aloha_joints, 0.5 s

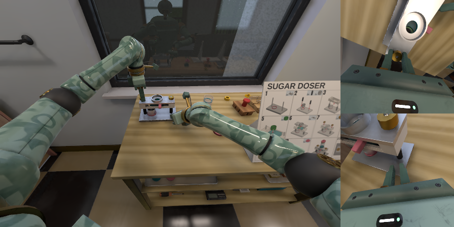R joints 86 2 -85 73 64 -47 -142, 623 174 31, 44 64 -62, 81 -58 -2, 14. L joints 90 45 -54 81 133 -145 -145, 599 333 122, 1 -2 -100, -79 -61 1, 25. Torso joints 198. Base. Camera 210 31 437, 69 28 -67, 37 -93 0
[1.567, 0.780, -0.941, 1.406, 2.315, -2.530, -2.528, 0.23, 1.504, 0.032, -1.475, 1.282, 1.116, -0.816, -2.475, 0.13, 0.198, 0.000, 0.000, 0.000]

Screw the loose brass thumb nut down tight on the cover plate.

[1.521, 0.760, -0.862, 1.406, 2.333, -2.615, -2.838, 0.00, 1.503, 0.026, -1.479, 1.271, 1.123, -0.817, -2.481, 0.13, 0.198, 0.000, 0.000, 0.000]
